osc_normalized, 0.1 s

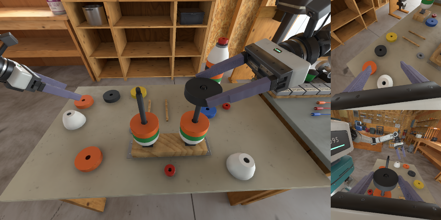R 407 -99 298, -6 90 -43, 100 7 0, 88. L 557 382 170, 48 -36 -80, -60 -80 0, 107. Base. Head 0 46. Camera 150 0 490, 69 0 -72, 0 -100 0

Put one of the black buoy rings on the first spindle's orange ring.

[0.003, 0.001, -0.119, 0.000, 0.000, 0.000, -0.18, 0.097, 0.064, -0.093, -0.010, -0.033, 0.090, -0.68, 0.000, 0.000, 0.000, 0.000, 0.000]
